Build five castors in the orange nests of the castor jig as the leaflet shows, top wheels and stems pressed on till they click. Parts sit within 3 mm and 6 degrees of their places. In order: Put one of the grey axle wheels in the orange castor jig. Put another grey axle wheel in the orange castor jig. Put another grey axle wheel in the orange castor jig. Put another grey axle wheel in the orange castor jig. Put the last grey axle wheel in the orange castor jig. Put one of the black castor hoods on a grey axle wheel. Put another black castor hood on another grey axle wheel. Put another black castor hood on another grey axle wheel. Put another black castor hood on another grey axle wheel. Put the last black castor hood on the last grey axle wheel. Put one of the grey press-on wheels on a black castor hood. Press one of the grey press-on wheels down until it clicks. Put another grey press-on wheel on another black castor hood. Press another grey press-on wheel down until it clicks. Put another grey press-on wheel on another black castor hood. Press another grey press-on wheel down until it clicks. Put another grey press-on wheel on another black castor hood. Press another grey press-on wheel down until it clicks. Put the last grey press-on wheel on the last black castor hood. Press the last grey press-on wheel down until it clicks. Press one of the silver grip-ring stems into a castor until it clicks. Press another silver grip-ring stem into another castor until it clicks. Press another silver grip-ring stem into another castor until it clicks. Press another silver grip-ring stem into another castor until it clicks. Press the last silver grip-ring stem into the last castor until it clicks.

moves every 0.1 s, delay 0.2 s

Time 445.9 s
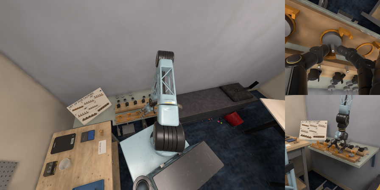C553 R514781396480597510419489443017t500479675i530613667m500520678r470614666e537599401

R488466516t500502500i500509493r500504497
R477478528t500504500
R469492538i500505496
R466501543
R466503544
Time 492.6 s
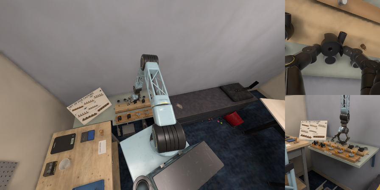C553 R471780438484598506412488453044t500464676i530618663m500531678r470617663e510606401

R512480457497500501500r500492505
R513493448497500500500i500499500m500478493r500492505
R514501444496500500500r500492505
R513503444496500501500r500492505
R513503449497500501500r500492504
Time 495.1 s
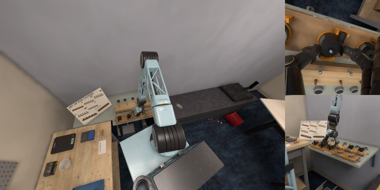C553 R483783389483599497413484454047t500463676i530602674m500533678r470595676e509600400

Rt500497500i500505497m500504500r500505497
Rt500493500i500510494m500509500r500513493
Rt500493500i500512491r500519489
R500498500t500496500i500510493m500505500r500519488
R500487500t500499500i500514489r500514490
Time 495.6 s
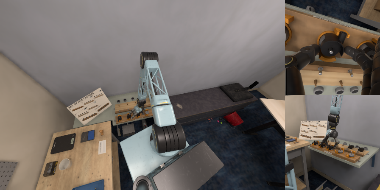C553 R483783389483599498413484454057t500458676i530606671m500539678r470603672e509601400

R500473501r500510492
R503466510i500509493r500507495
R507468522t500499500m500501500
R513481537i500505496r500502498
R516494549500500501500i500505495r500501499
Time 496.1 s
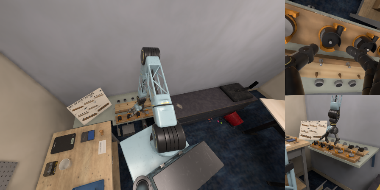C553 R483774390483599498413484454062t500456676i530618663m500542678r470622659e511592398

R517503554
R518505556i500504496
R517504555i500503497
R517504555i500503497
R517504554501501501500
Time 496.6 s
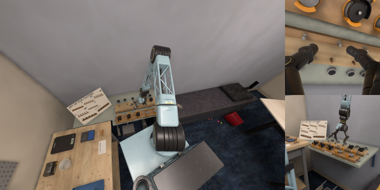C553 R490770413482598498413483454064t500455676i530621661m500542678r470625657e527591399

R517504554i500503497e523521504
R515503546i500503497
R511502537i500503497
R505502521i500506494
R502501509
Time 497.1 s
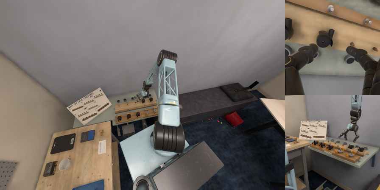C553 R499772440482598498413483454064t500455676i530618663m500542678r470625657e541600401

hold
hold
hold
R500513498503500499500
R499526496506500498500
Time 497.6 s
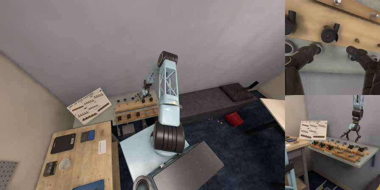C553 R500772446481598498413483454064t500455676i530619662m500542678r470625657e543602401

R498534495505500499500
R498530498504500499500t500502500m500498500
R501524499t500505500m500495500
R500516500
R500509500t500505500m500495500
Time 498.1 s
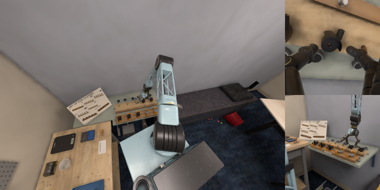C553 R500785445483598505412487453062t500456676i530619662m500542678r470625657e538610403

Rt500505500m500495500
Rt500505500m500495500
Rt500505500m500495500
Rt500505500m500495500
R500494500t500503499i500505495m500495499r500499501
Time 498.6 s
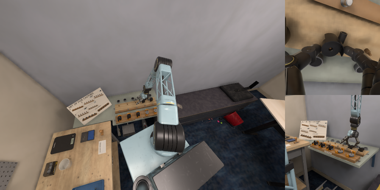C553 R500788445483598505412488453048t500463676i530619662m500534678r470625657e537614404

R500483500t500508498i500502498m500487497r500494505
R500469500t500514496i500498501m500479493r500493506
R500457499t500514496i500495504m500478493r500492506
R503457489499500500500t500516496i500495504m500478493r500492506
R507465472498500500500i500497502m500478494r500492506
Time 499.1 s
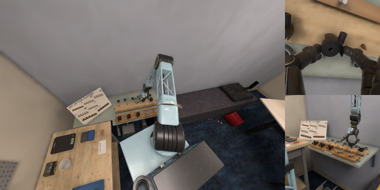C553 R500780445483598506412488453044t500464676i530614666m500532677r470619662e537608403

R511480456497500501500i500498502r500492505
R513492448497500501500i500498501r500492505
R515501444496500501500i500498501r500492505
R514503444496500501500r500492505
R512503449497500501500r500492504
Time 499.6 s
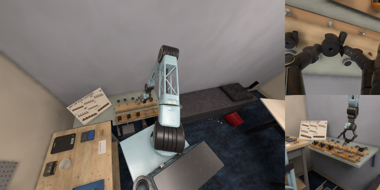C553 R505768427483598503412486454044t500465676i530607671m500532678r470607670e540591398

R510502457497500501500r500493503
R507502471r500494502
R504501487
R501500497
hold
